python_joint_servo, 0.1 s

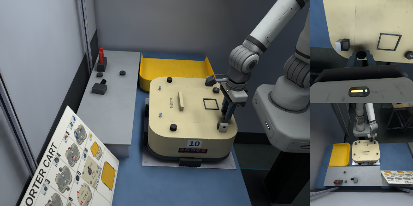R joints -27 9 134 -1 37 -163, 374 160 175, 0 -1 -100, 19 -98 1, 28. Torso joints 577. Base. Camera 664 857 769, -3 -78 -63, -100 -1 6
arm.servo_j([-0.476, 0.161, 2.339, -0.011, 0.642, -2.845])
arm.gripper.move(0.028)
torso.move(0.577)
base.move(0.000, 0.000, 0.000)

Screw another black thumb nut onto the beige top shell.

arm.servo_j([-0.477, 0.185, 2.347, -0.012, 0.609, -2.843])
arm.gripper.move(0.000)
